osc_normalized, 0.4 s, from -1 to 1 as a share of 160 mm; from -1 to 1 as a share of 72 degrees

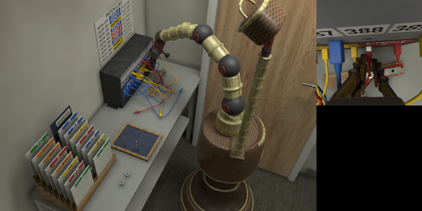R 599 -445 911, 25 -7 -97, -24 -97 0, 13. Camera 165 1292 2308, 15 -69 -71, -98 -22 0

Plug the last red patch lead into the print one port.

[0.059, -0.014, 0.006, -0.001, -0.003, 0.002, 1.00]
